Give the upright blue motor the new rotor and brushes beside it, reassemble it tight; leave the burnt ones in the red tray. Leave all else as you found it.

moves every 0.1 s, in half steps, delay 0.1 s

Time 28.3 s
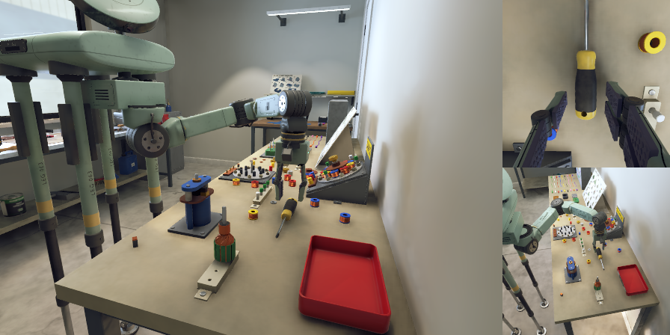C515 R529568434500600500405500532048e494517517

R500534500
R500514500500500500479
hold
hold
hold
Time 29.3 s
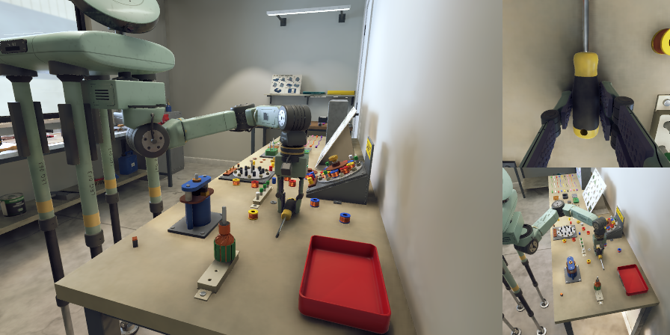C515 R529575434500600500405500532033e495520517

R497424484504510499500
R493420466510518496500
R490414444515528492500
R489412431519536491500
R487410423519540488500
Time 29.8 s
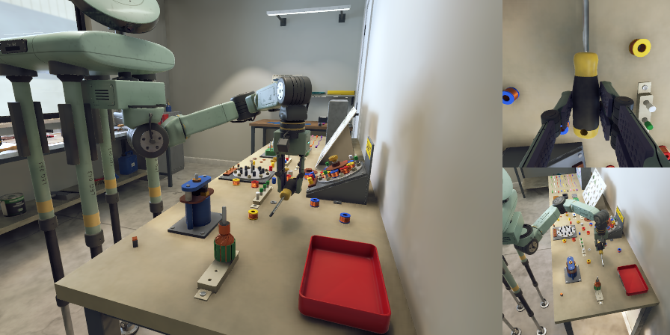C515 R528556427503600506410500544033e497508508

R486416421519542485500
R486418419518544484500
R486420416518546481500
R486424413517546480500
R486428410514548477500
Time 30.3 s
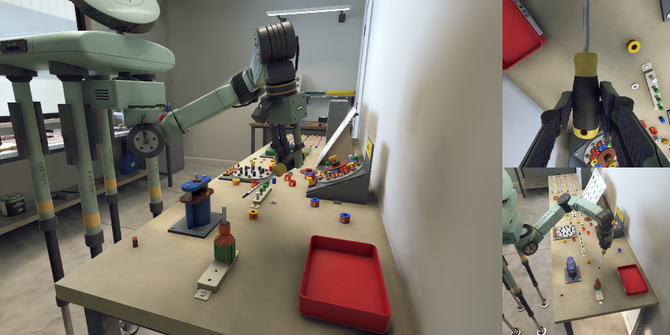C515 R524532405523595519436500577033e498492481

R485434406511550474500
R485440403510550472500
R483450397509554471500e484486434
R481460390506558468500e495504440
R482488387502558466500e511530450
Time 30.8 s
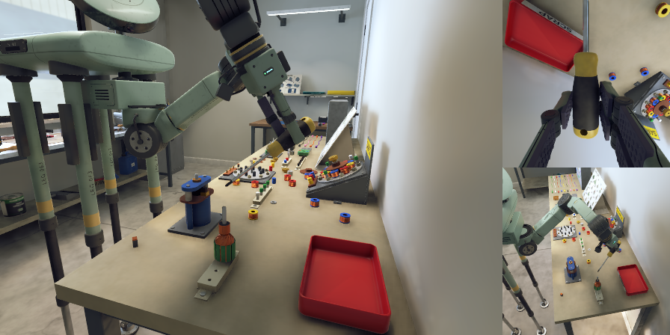C515 R519515379553584512478500598033e492483460

R484516390499558469500e523552457
R486554407496550474500e531566472
R489584431494536481500e530560489
R494600457495524488500e526552496
R495604477497514494500e523548501
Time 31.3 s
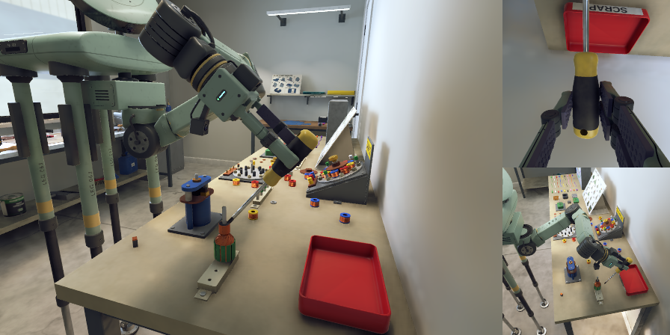C515 R515522353572567482525499597033e497495449

R498586491499506499500
R500560497
R500528500
hold
R500502503
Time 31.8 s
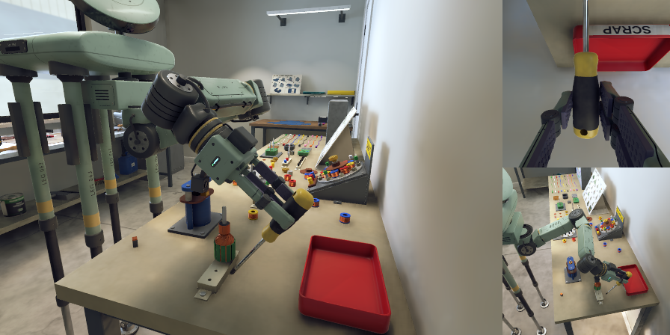C515 R514541349573564476531500595033e500503448

hold
R500500500
hold
R497508500
R491522502
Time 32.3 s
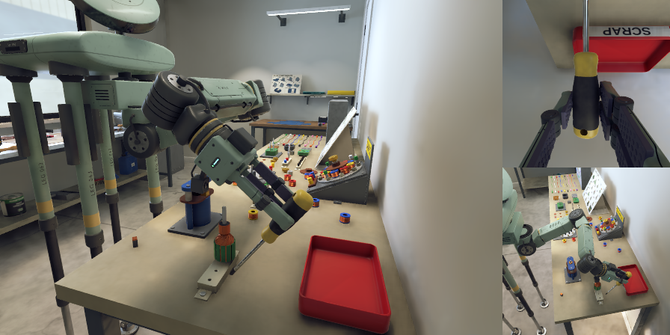C515 R514542349573564476531500595033e501503449

R486528505
R481522506
R480506507501500507500
R477490507506500519500
R477482507510500529500
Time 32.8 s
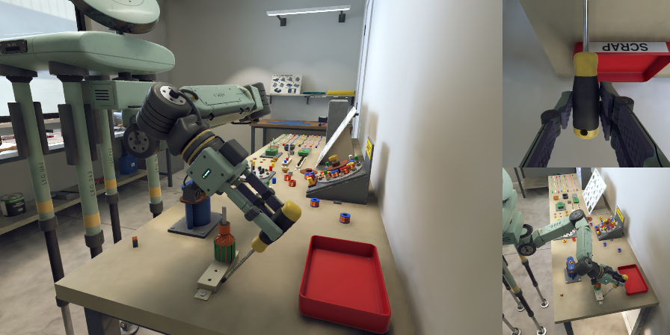C515 R510546351570567477531500595033e501505448

R474480507511500533500
R473482509510500532500
R473482509510500532500e500508492
R473484509510500532500
R471488507510500532500
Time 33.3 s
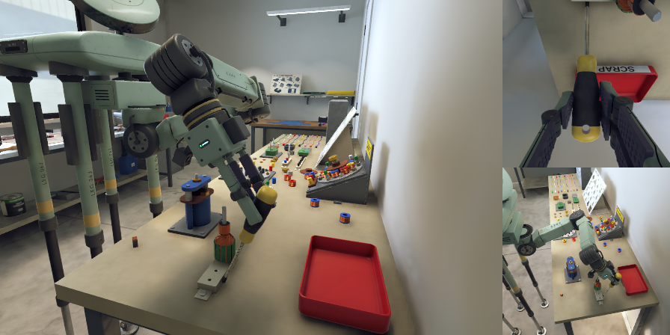C515 R502541353547587484531500595032e501505447

R471488510510500532500
R471490510510500532500
R471492510510500532500e495490491
R470494508510500532500e493484495
R470492508510500532500
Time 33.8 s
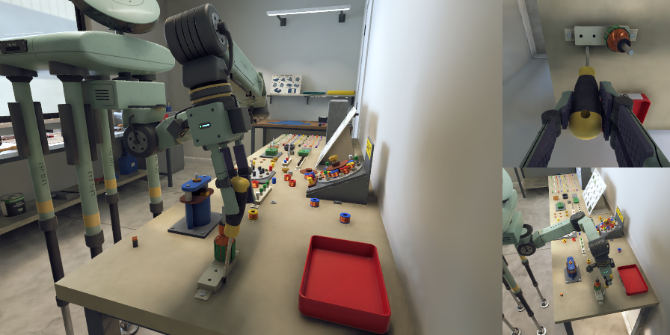C515 R494538356520598493531500595032e500506444

R473496509510500532500
R480500507509500525500e498500491
R493502501505500512500e494484503
R500504500
R503514500
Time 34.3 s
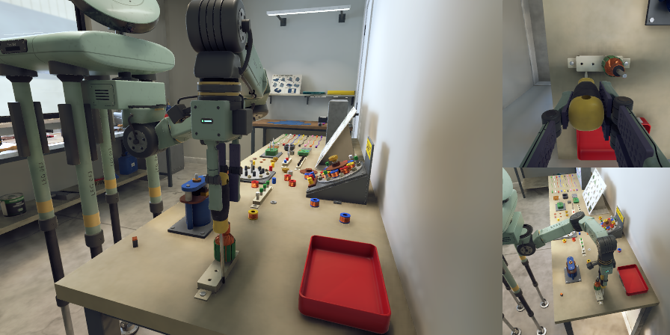C515 R490538357500600500531500595031e499504443

R500516500
hold
R501510499500500500490
hold
hold
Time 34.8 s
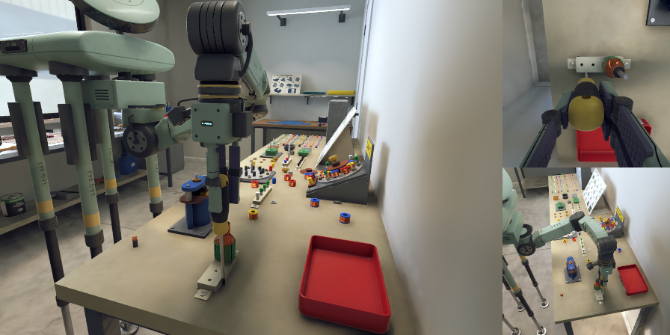C515 R489539357500600500531500595031e499504443

hold
hold
hold
R503492500
R501468501500502500500
R489436512500508500500
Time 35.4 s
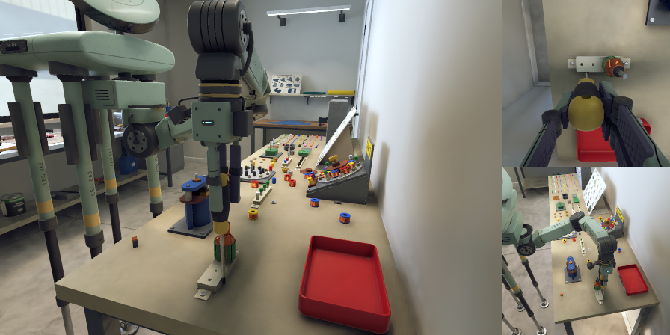C515 R490537357500600500531500595031e499504443

R473416527499516499500
R455412549500528500500
R441418566500538500500
R436428582500546500500
R440438592503550500500e497470559
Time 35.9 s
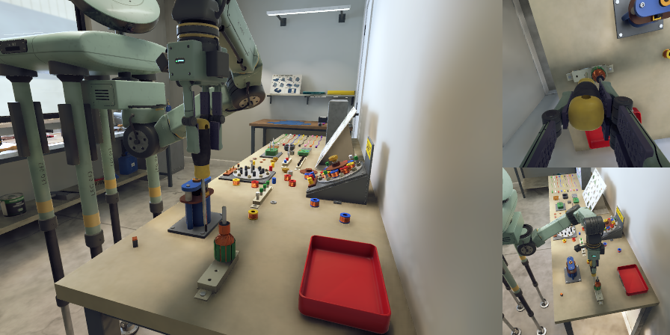C515 R479516369500600499553501585031e497495448

R445446603503554500500e492462577
R456456610501554501500e491464589
R466470614503554503500e492476602
R476484613504552502500e491486600
R486504583503538500500e498506572
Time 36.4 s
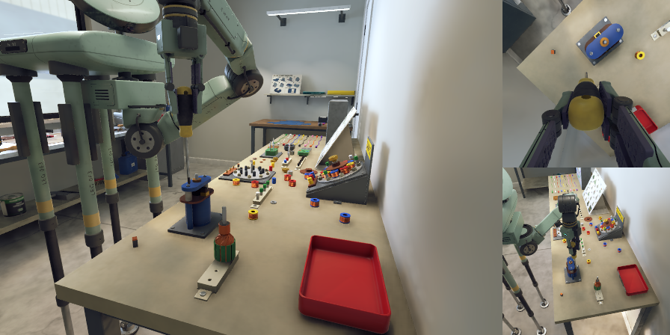C515 R467504399500600499588500548031e495487470

R493518552501524501500e506520543
R497516524501512501500
hold
hold
hold
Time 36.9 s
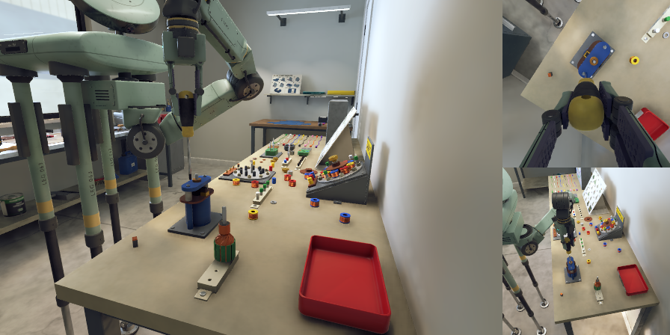C515 R465506409500600500594500533031e496489482

R496502493
R491502484
R494502487
R497504494
R500506500500500500500
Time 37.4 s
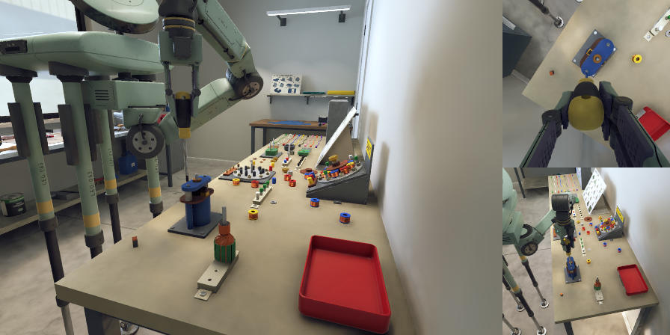C515 R464507406500600500594500534031e496488479

R500508500
R500510500
R500512500
R500508500
hold
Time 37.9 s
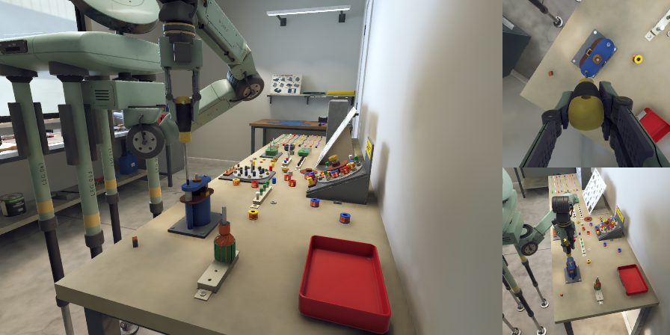C515 R464509406500600500594500534031e496490480

R500504500
hold
R500504500500492500500
R500504497500452500500
R502504496500410500500
R503504497500390500500e476470524
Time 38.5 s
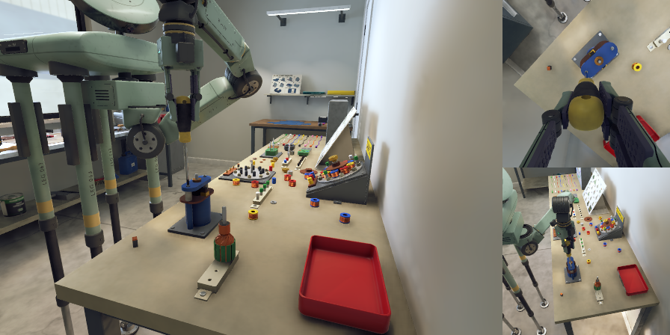C515 R464509406500600500583500556031e495487481

R501504499500386500500e491490511
R503504497500386500500e500500503
R501504499499384499500e500500503
R503502500499386499500e501502501
R503502500499386499500e504506499
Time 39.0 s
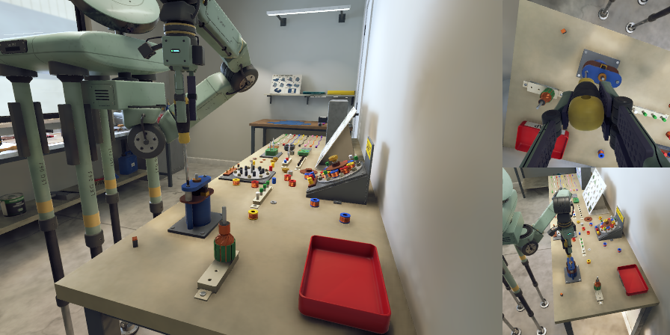C515 R464509406500600500490500599031e491483484

R503502500500388500500e500500500
R501502499501384499500e500500500
R500502500501384499500e499498501
R501502501501384499500e501500501
R501502501500386500500e498498504
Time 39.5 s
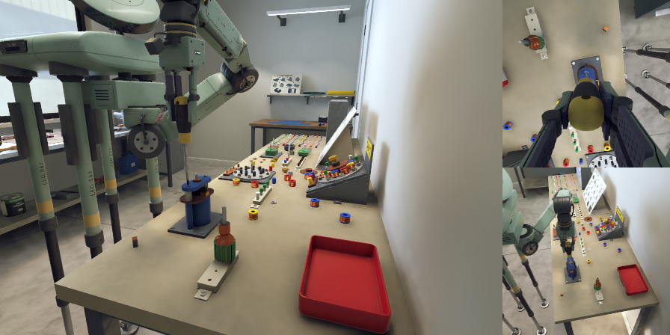C515 R465509406500600500408500539031e492483484

R501502501500386500500e500500503
R501502501501386499500e499498501
R500502500501386499500e500500500
R499502501501384499500e497498503
R499502501500388500500e500500500
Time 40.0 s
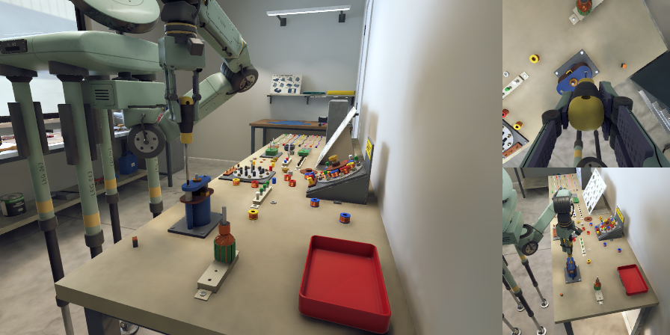C515 R465509406500600500423500436031e491483485

R500502500500388500500e504504499
R500502500501388501500e501500499
R500502500501384501500e500502500
R499502501500390500500e497500503
R499502501500424500500e501502499
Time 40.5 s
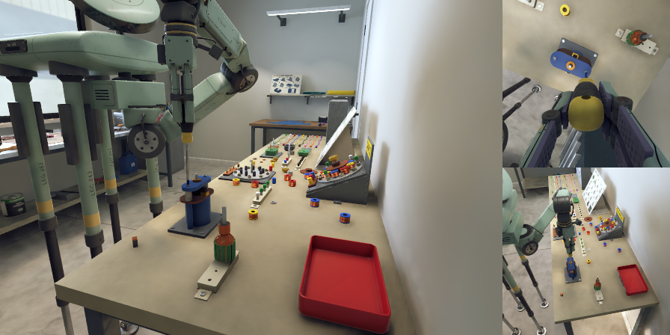C515 R465509406500600500519500402031e491483485

R500500500500460500500
R500494500500498500500
R503488500500528500500e514516482
R501490499500568500500e532538463
R501496499500598500500e533542462
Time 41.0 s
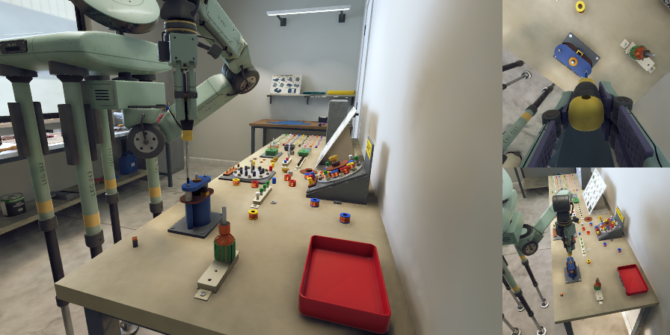C515 R465508406500600500529500404031e492484484

R501500499500608500500e518524475
R500498500500610500500e505506490
R499498499500610500500e499498499
R499500499500608500500e499498499
R499500499500608500500e499498499
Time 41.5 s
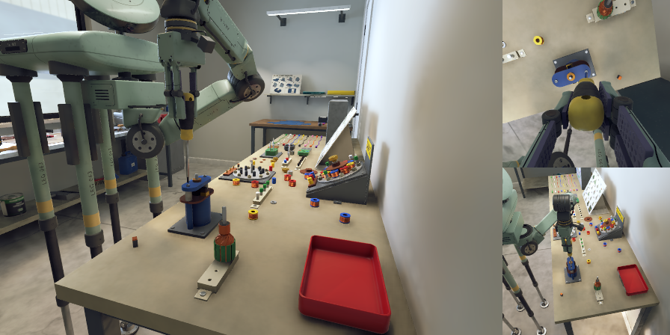C515 R465508406500600500433500425031e497490478

R500500500500612500500e499498499
R500500500500612500500e500500500
R499500499500610500500e500500500
R499500499500612500500e500500497
R499498499500610500500e500500500
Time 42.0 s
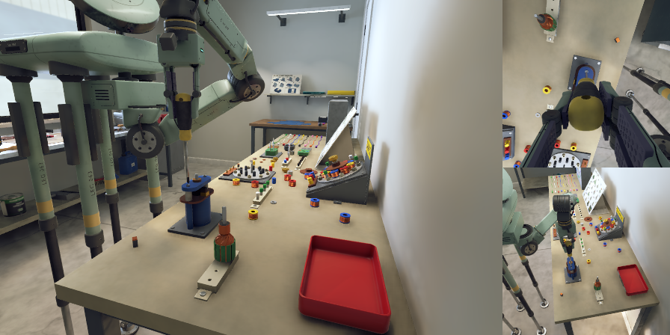C515 R465508406500600500402500520031e497490478

R499498501500610500500e500500500
R499500501500608500500e500500500
R497500500500610500500e500500500
R499500499500610500500e500500500
R499500501500612500500e500500503
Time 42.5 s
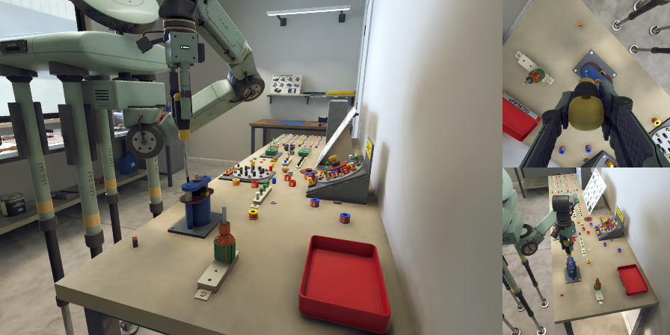C515 R464508406500600500468500595031e497490478

R499500501500610500500e500500503
R499498501500612500500e500500503
R501498501500610500500e500500503
R501500501500610500500e500500503
R501502501500606500500e501500501
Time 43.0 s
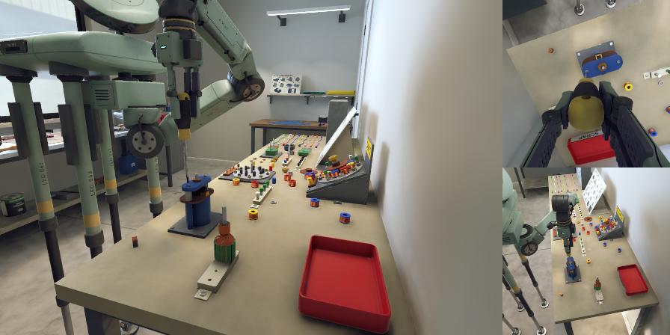C515 R464507406500600500567500575031e497490478

R500508500500576500500e504506499
R500512500500542500500e506512497
R500510500500518500500e506510497
R500504500500506500500e501502499
hold
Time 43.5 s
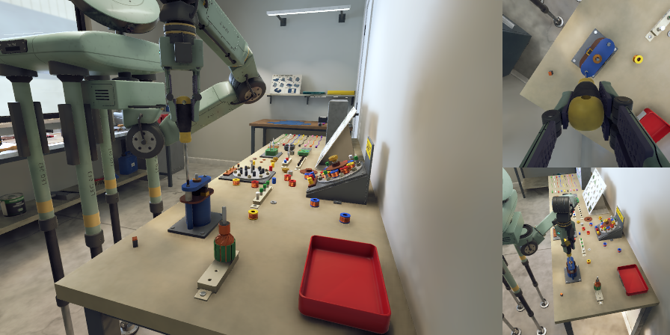C515 R464509406500600500594500534031e498492478

R500502500
R500502500500492500500
R501502499500452500500
R502504496500408500500
R501504499500386500500e464454538
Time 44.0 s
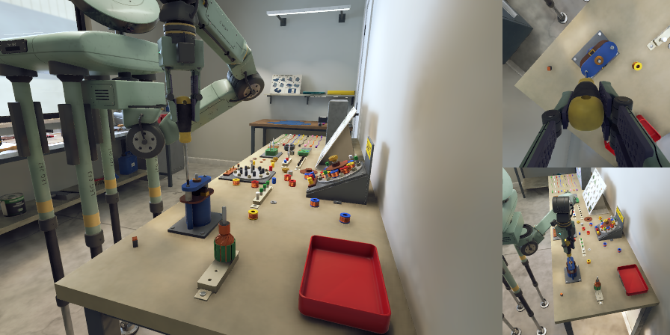C515 R464509406500600500583500556031e496489480

R501504499500386500500e484480518
R501504499500384500500e494494505
R501504499500384500500e500500500
R503504500499384499500e500500503
R503504500500382500500e501502501
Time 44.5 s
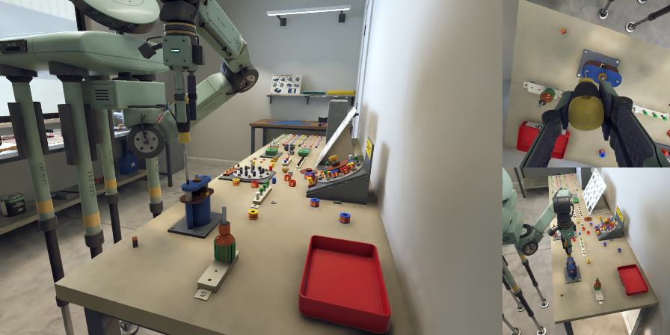C515 R464509406500600500491500600031e492483484

R503504500500384500500e500500503
R500504500501386499500e499500501
R500504500501384499500e499500501
R501504501500384500500e501502501
R501504501500386500500e501500504
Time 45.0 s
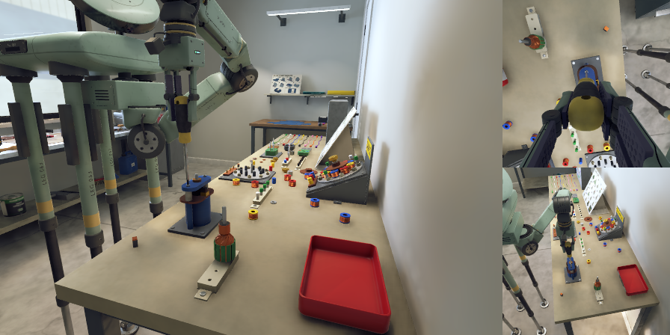C515 R465509406500600500408500539031e491483485

R501504501500384500500e500500503
R500504500501384499500e499498501
R500504500501386499500e501502499
R499504501500384500500e501504499
R499502501500386500500e501502501
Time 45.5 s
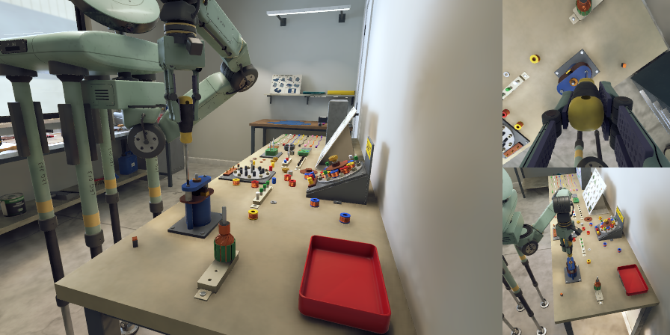C515 R465509406500600500422500437031e491483485

R500502500500384500500e500500500
R500502500501384501500e499498501
R500502500500384500500e499498501
R499502499500392500500e501502499
R499502499500424500500e499498501
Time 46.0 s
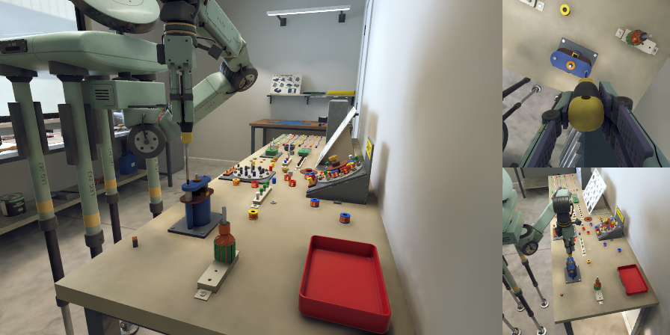C515 R464509406500600500519500402031e491482485

R500502500500458500500
R500496500500496500500
R503488500500530500500
R503490500500568500500e533538468
R501496499500596500500e540552455
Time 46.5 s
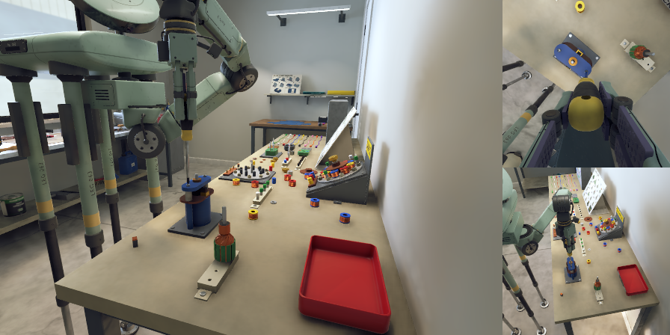C515 R465508406500600500529500404031e491483485

R501500499500608500500e526536469
R500500500500610500500e508512488
R499498501500612500500e500500497
R500498500500612500500e499498499
R501500499500612500500e499498499
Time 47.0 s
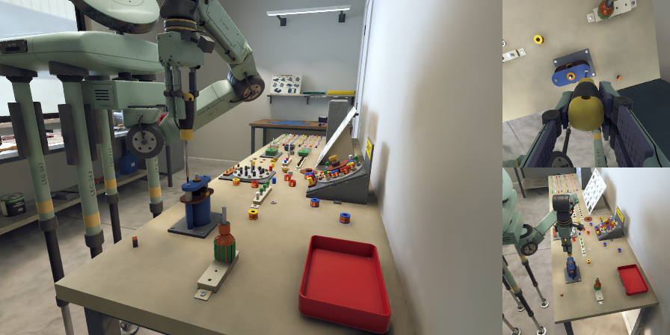C515 R465507406500600500434500425031e497490478

R499500499500612500500e500498500
R499500499500610500500e500498500
R499500499500610500500e500498500
R500500500500612500500e500500500
R500500500500610500500e500500500
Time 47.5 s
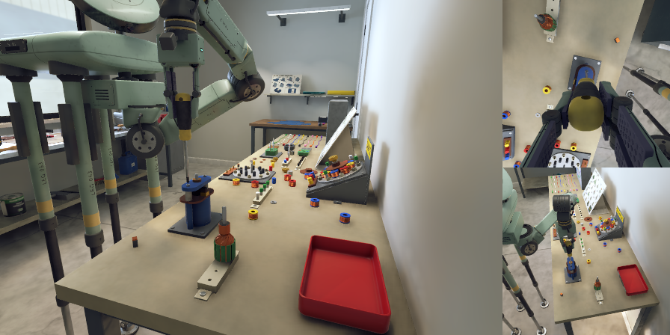C515 R465508406500600500402500520031e497490478

R500500500500612500500e500500500
R499498499500610500500e500500500
R497498500500608500500e500500500
R499500501500608500500e499500501
R500500500500610500500e499500501
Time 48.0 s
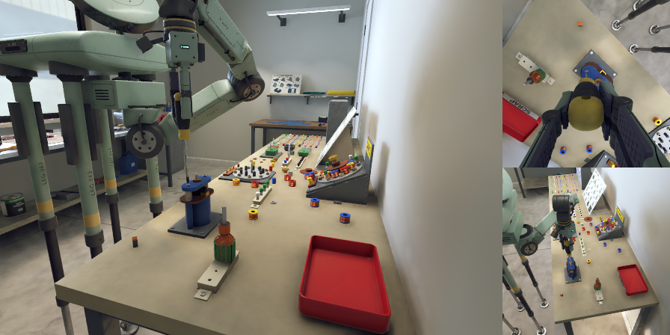C515 R464507406500600500468500595031e497490478

R500500500500612500500e500500500
R499500501500610500500e500498500
R499500501500610500500e500500503
R500498500500610500500e500500500
R500500500500606500500e500500500
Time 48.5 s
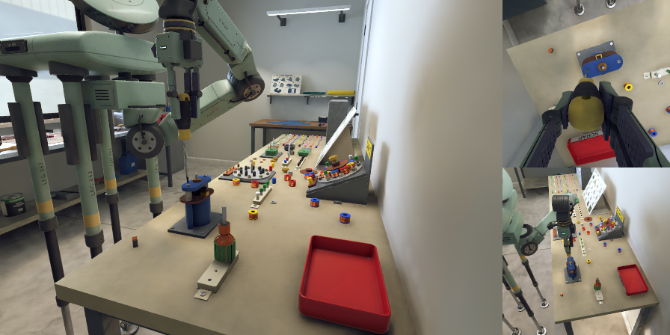C515 R464508406500600500567500574031e497490478

R500508500500576500500e504506499
R501514501500542500500e507512499
R500510500500518500500e506510500
hold
hold
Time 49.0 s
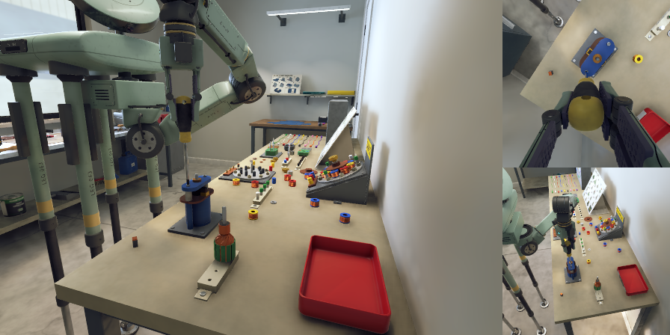C515 R464509406500600500594500534031e498492478

hold
R501504499500452500500
R501504499500404500500
R501504499500384500500e464454541
R501504499500384500500e478474523
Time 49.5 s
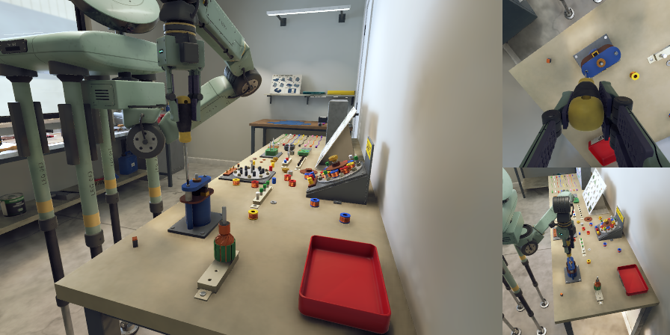C515 R464509406500600500570500571031e494486482

R501504499500384500500e494494505
R501504499500382500500e503504500
R503504500500382500500e501502501
R503504500500384500500e503502503
R501504501500384500500e500500503
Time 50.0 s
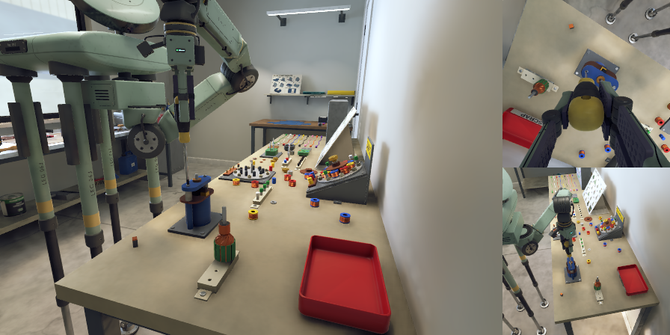C515 R465509406500600500470500596031e492483484

R501504501500382500500e500502503
R500504500500382500500e500500503
R500504500501384499500e500500500
R500504500500384500500e499500501
R501504501500386500500e500502503
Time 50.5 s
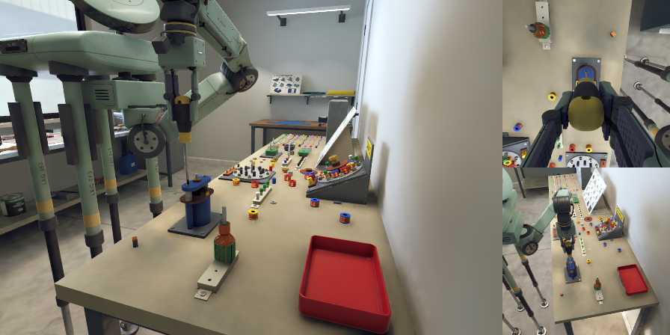C515 R465509406500600500402500518031e491483485

R501504501500384500500e498498504
R500504500500382500500e501502501
R500504500500382500500e501502499
R500504500500382500500e501502499
R500504500500382500500e500500500
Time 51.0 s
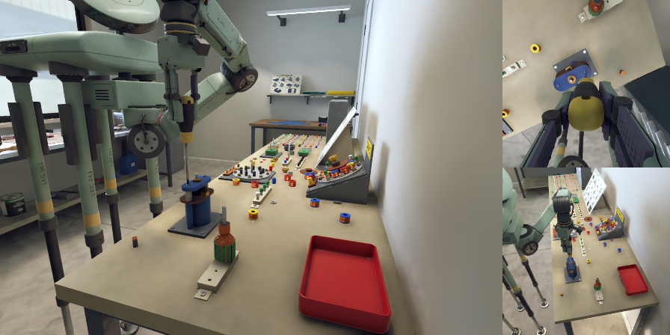C515 R465509406500600500437500423031e491483485

R499504499500382500500e499498501
R499504499500382500500e499498501
R499504499500390500500e501502499
R500504500500420500500e500500503
R500502500500456500500
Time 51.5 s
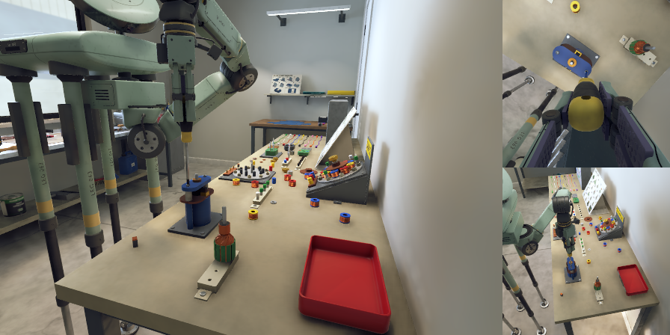C515 R464509406500600500534500406031e491482485

R500496500500494500500
R500490500500528500500
R503490500500566500500
R503496500500596500500
R501500499500606500500e527538467
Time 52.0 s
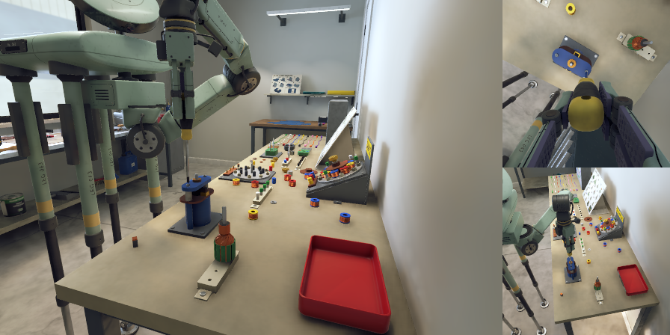C515 R465507406500600500510500400031e493485482

R500500500500608500500e509514486
R500498500500610500500e500500497
R500498500500612500500e500498500
R500500500500610500500e500498500
R500500500500608500500e499498501
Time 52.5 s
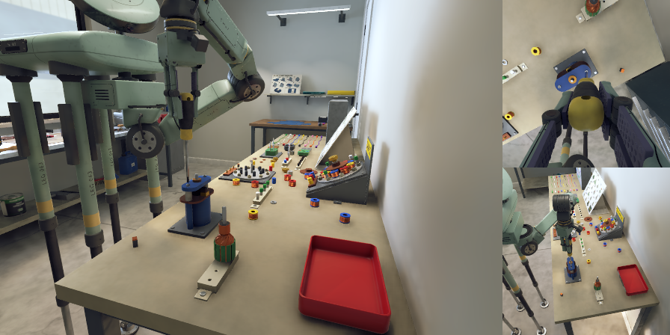C515 R465507406500600500419500442031e497490478

R500500500500608500500e497498500
R499500499500608500500e499500499
R499500499500610500500e500500497
R500500500500610500500e500498500
R500500500500612500500e500498500
